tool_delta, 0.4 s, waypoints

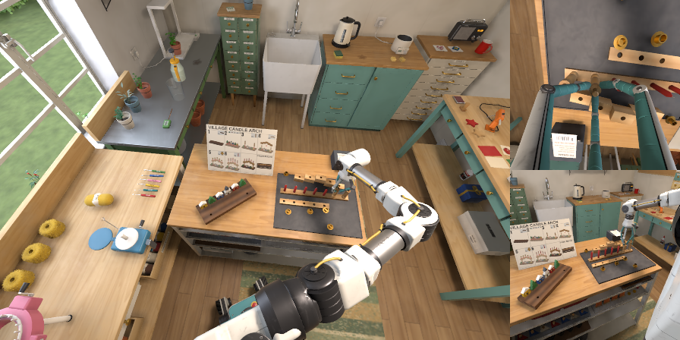R 468 1071 585, 0 100 0, -87 0 50, 19, tips 0 -16 199, 14 8 199, -14 8 199. Base. Camera 1174, 0 83 56, 100 0 0

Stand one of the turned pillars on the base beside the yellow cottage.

R501502449500500500485t500506498i492495497m509495497 B500500500
